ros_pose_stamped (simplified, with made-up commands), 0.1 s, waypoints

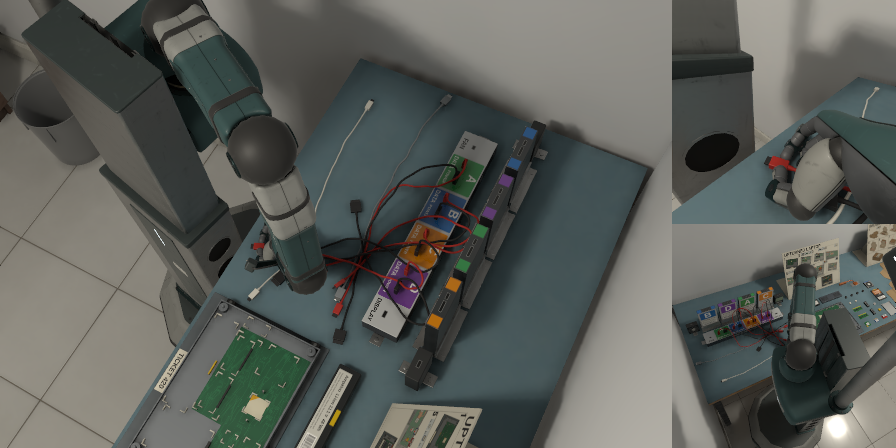R -41 -195 -4, -33 47 -82, 82 57 0, 2, tips 19 34 106, 19 59 107, 6 44 65. Base. Camera -361 -836 1431, 29 35 -89, 67 -74 -7
pose: {position: {x: -0.0413, y: -0.1948, z: -0.0040}, orientation: {x: -0.444, y: -0.844, z: -0.139, w: 0.266}}
gripper: {position: 0.0023}
thumb: {thumb_x: 0.0188, thumb_y: 0.0340, thumb_z: 0.1059}
index: {index_x: 0.0195, index_y: 0.0587, index_z: 0.1073}
middle: {middle_x: 0.0060, middle_y: 0.0439, middle_z: 0.0654}
base: {forward: 0.0000, left: 0.0000, turn_left: 0.000}

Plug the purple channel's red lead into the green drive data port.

pose: {position: {x: -0.0409, y: -0.1948, z: -0.0049}, orientation: {x: -0.442, y: -0.844, z: -0.139, w: 0.269}}
gripper: {position: 0.0000}
thumb: {thumb_x: 0.0190, thumb_y: 0.0439, thumb_z: 0.1010}
index: {index_x: 0.0200, index_y: 0.0493, index_z: 0.1026}
middle: {middle_x: 0.0060, middle_y: 0.0439, middle_z: 0.0637}
